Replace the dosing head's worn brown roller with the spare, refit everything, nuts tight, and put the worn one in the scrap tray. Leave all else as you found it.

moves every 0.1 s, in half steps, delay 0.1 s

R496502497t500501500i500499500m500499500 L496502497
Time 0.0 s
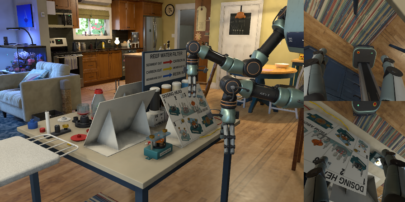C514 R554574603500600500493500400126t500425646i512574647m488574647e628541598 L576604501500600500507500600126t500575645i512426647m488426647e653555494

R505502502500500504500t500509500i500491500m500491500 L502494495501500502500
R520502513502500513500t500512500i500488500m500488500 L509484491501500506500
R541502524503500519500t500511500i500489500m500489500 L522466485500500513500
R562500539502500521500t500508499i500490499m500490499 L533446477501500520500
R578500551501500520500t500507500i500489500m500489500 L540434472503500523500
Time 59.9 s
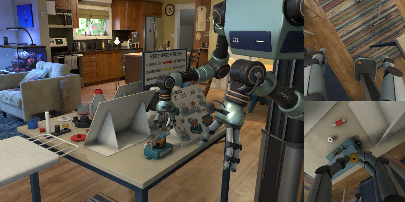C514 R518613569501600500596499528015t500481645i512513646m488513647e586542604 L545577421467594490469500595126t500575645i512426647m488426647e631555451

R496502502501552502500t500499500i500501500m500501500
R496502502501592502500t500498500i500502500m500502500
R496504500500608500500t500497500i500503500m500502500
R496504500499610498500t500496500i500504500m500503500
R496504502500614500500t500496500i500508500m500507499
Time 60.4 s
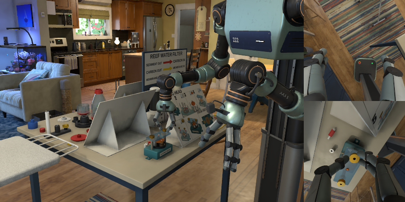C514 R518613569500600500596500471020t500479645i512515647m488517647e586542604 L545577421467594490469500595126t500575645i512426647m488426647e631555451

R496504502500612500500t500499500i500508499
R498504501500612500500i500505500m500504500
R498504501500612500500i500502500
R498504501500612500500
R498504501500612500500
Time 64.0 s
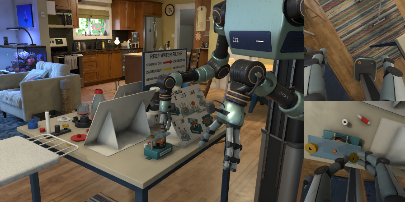C514 R518613569500600500538500593017t500480645i512514646m488514646e586542604 L545577421467594490469500595126t500575645i512426647m488426647e631555451

R496504502500496500500i500492497
R496504502500462500500m500492497
R496504502499418498500t500510497i500491497m500491497
R498504501499392498500
R498502501500386500500t500512496m500491497
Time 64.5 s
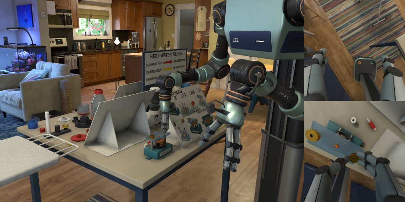C514 R518613569500600500497500600016t500480645i512513646m488513646e586542604 L545577421467594490469500595126t500575645i512426647m488426647e631555451

R498504501500388500500t500514495i500490496m500490496
R498504501500386500500
R499502503499388498500m500489496
R497504504499388498500
R497504504500386500500
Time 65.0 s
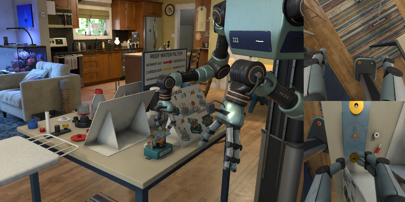C514 R518613569500600500411500546015t500481645i512513646m488513646e586542604 L545577421467594490469500595126t500575645i512426647m488426647e631555451

R499502503500386500500
R497504504500388500500
R497504504499388498500
R497502504499388498500
R497504504500386500500
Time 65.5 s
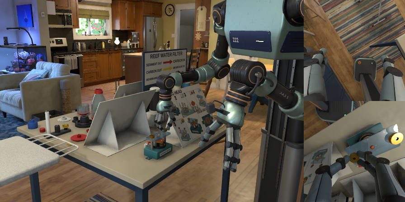C514 R518613569500600500417500444015t500481645i512513646m488513646e586542604 L545577421467594490469500595126t500575645i512426647m488426647e631555451

R497504504500386500500
R497502504500386500500
R496504504500386500500
R496504504500386500500
R496502502500388500500
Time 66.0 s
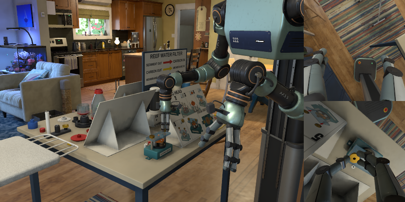C514 R518613569500600500509500400015t500481645i512513646m488513646e586542605 L545577421467594490469500595126t500575645i512426647m488426647e631555451

R496504502500386500500
R495504503500386500500
R496502502500386500500
R496500502500388500500
R496500502500386500500
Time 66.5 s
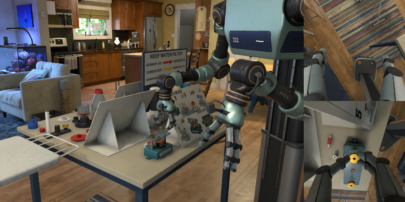C514 R518613569500600500595500470015t500481645i512513646m488514646e586542605 L545577421467594490469500595126t500575645i512426647m488426647e631555451

R496500502500388500500
R496500502500416500500
R498502501500462500500
hold
hold
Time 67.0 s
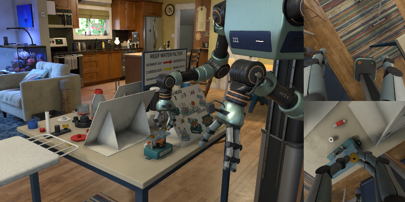C514 R518612569500600500596500528015t500481645i512513646m488513646e586542605 L545577421467594490469500595126t500575645i512426647m488426647e631555451

R496502502
R496494502
R496486500500502500500
R484482495500522500500
R471484490499546498500
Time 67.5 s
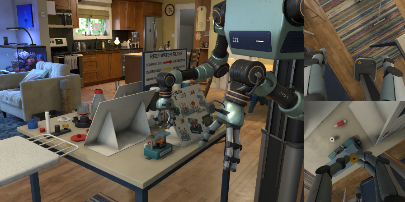C514 R518610569500600500597500526015t500481645i512513646m488514646e586541606 L545577421467594490469500595126t500575645i512426647m488426647e631555451

R449490483499574498500
R433500477500594500500
R426508472500604500500
R423514471500610500500
R423524471500614500500
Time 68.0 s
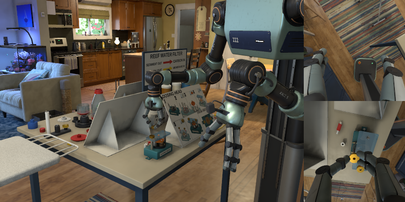C514 R502608563500600500585499447015t500481645i512513646m488513646e575548596 L545577421467594490469500595126t500575645i512426647m488426647e631555451

R427532474502612499500m500488495
R432542475502612499500
R435552476501616502500
R446562480501614502500
R456568484500608500500
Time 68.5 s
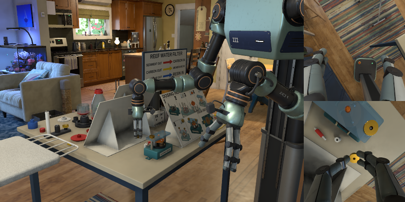C514 R484618556501600500494500400015t500481645i512513646m488513646e559552577 L545577421467594490469500595126t500575645i512426647m488426647e631555451

R471568490500600500500
R482560495501586502500
R487552497501568502500
R493542499500552500500
R496532502500530500500
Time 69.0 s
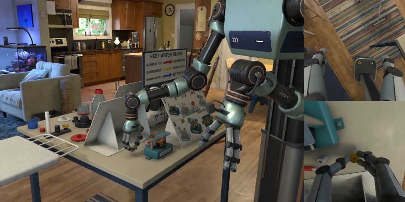C514 R478634553501600500423500436015t500481645i512513646m488513646e550551568 L545577421467594490469500595126t500575645i512426647m488426647e631555451

R496526502501514502500
R496520500
R496514500
R496510502
hold
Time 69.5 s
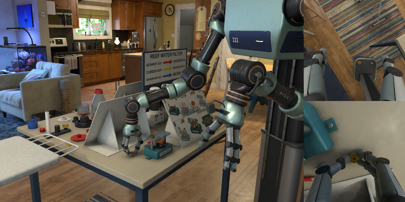C514 R478638553500600500417500444015t500481645i512513646m488513646e549550566 L545577421467594490469500595126t500575645i512426647m488426647e631555451

hold
hold
R496504502t500506498i500495499m500494498
Rt500499500i500499500m500499500
R496504500t500499500i500501500m500502500
R497502499t500498500i500503500m500503500
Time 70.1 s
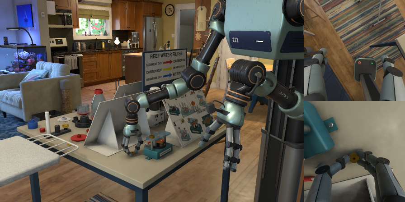C514 R478638554500600500417500444017t500480645i512513647m488514646e549550566 L545577421467594490469500595126t500575645i512426647m488426647e631555451

R497492499t500497500i500504500m500504500
R496484502499504498500t500495500i500508500m500508500
R496476502499528498500t500497500
R498470501500556500500t500499500m500505500
R501464502500582500500t500501500
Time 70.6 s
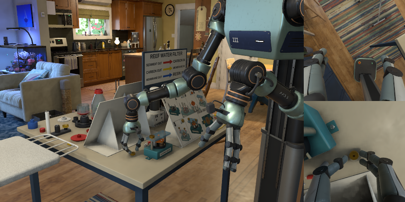C514 R478634553500600500412500452029t500475646i512520647m488521647e550551568 L545577421467594490469500595126t500575645i512426647m488426647e631555451

R504458500500600500500
R506458499500606500500
R513460498499606498500
R516460497499606498500
R521462497499608498500
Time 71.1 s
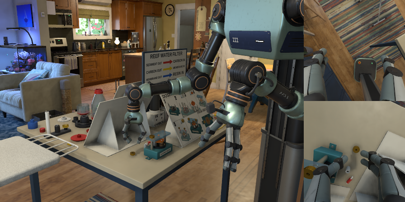C514 R481622553500600500408500539030t500476645i512523647m488523647e555552572 L545577421467594490469500595126t500575645i512426647m488426647e631555451

R525466497499608498500
R527468496501608497500
R531470496501608497500
R535476494500608500500
R537480493500608500500
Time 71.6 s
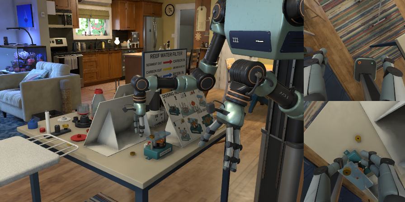C514 R489611551500600500484500599030t500476645i512523647m488523647e563553576 L545577421467594490469500595126t500575645i512426647m488426647e631555451

R537486493499600498500
R537490493499594498500
R532500493499582498500
R523508497499564498500
R513512498501546497500
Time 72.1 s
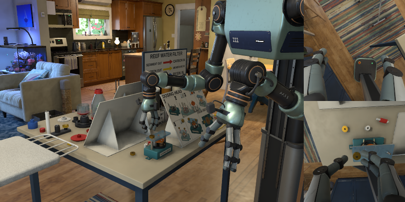C514 R500606549500600499569501573030t500476645i512523647m488523647e572554577 L545577421467594490469500595126t500575645i512426647m488426647e631555451

R504516500502528499500
R498516501500512500500
R498514501
hold
hold
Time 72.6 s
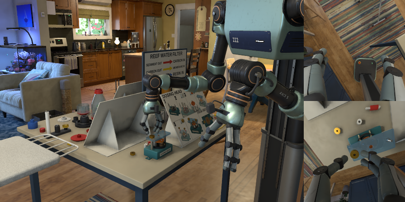C514 R502609549500600500584500554030t500476645i512523647m488523647e574555577 L545577421467594490469500595126t500575645i512426647m488426647e631555451

hold
R496510502
R496518502
R497522499
R498522501
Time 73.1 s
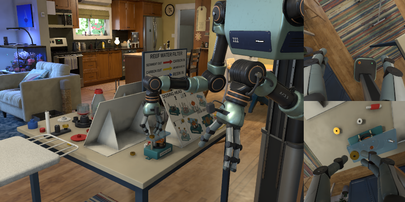C514 R502612549500600500584500554030t500476645i512523647m488523647e575555576 L545577421467594490469500595126t500575645i512426647m488426647e631555451

R496520502
R496516502
hold
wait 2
Rt500505500i500495500m500495500
hold
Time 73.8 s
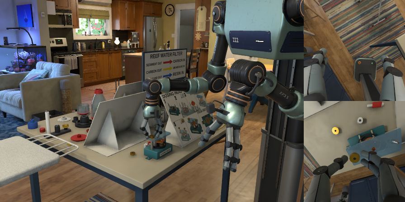C514 R502614549500600500584500554030t500476645i512523647m488523647e575555575 L545577421467594490469500595126t500575645i512426647m488426647e631555451

Rt500505500i500495500m500495500
Rt500505500i500495500m500495500
Rt500502500i500495500m500495500
Rt500499500i500495500m500495500
Rt500507497i500495498m500496498
